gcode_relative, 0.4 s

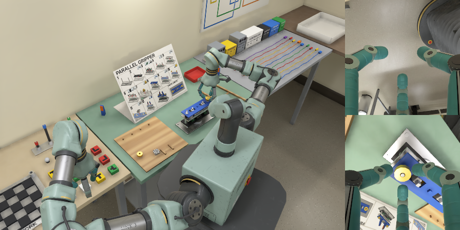R 325 -512 134, 0 0 -100, 4 100 0, 33, tips 0 -25 146, 22 12 146, -21 13 146. L 354 320 298, 0 0 -100, 0 -100 0, 50, tips 0 33 147, 29 -16 147, -29 -17 146. Base. Camera -174 647 1130, 39 -63 -67, -84 -55 3

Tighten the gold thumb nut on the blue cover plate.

T1 G91 G1 X-0.4 Y0.1 Z0.1 A0.2 B0.0 C48.0 S33.9
T1 M100 (index) 0.1 1.0 -0.1
T1 M100 (middle) -1.1 0.2 0.2
T2 G91 G1 X0.0 Y0.0 Z0.0 A0.0 B0.0 C0.0 S50.5
